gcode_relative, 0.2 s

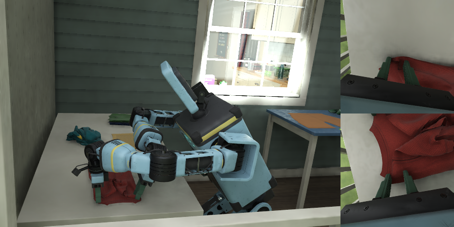R 447 146 819, 34 0 -94, 0 -100 0, 30. L 611 147 817, -5 1 -100, 0 -100 -1, 31. Base. Camera 665 1361 1514, -26 -93 -26, -97 25 8

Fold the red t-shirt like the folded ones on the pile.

T1 G91 G1 X0.1 Y0.0 Z-0.7
